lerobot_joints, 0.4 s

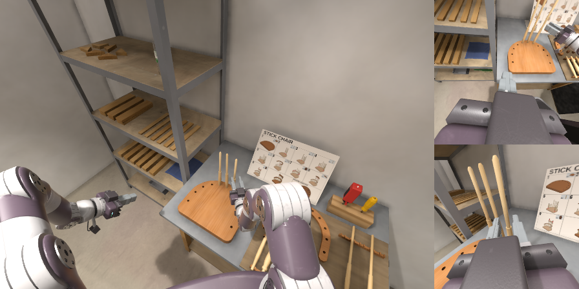R joints 5 62 74 37 0 -82 -1, 572 -237 974, 100 -9 -3, -9 -100 1, 28. L joints 28 43 26 94 -93 -54 19, 511 224 1074, 50 -65 -57, -81 -59 -3, 0. Torso joints 889. Base. Camera 25 -17 1770, 71 -16 -69, -22 -98 0
{"right_j1.pos": 5.5, "right_j2.pos": 62.2, "right_j3.pos": 74.2, "right_j4.pos": 37.2, "right_j5.pos": -0.1, "right_j6.pos": -81.8, "right_j7.pos": -0.7, "right_grip.pos": 29, "left_j1.pos": 28.1, "left_j2.pos": 43.2, "left_j3.pos": 26.1, "left_j4.pos": 93.6, "left_j5.pos": -93.0, "left_j6.pos": -54.2, "left_j7.pos": 18.7, "left_grip.pos": 0, "t1.pos": 888.8, "forward.pos": 0.0, "left.pos": 0.0, "turn_left.pos": 0.0}

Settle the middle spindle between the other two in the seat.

{"right_j1.pos": 4.8, "right_j2.pos": 27.4, "right_j3.pos": 86.3, "right_j4.pos": 63.8, "right_j5.pos": 0.1, "right_j6.pos": -72.4, "right_j7.pos": -6.7, "right_grip.pos": 29, "left_j1.pos": 28.1, "left_j2.pos": 43.2, "left_j3.pos": 26.2, "left_j4.pos": 93.4, "left_j5.pos": -93.0, "left_j6.pos": -54.1, "left_j7.pos": 18.7, "left_grip.pos": 0, "t1.pos": 889.3, "forward.pos": 0.0, "left.pos": 0.0, "turn_left.pos": 0.0}
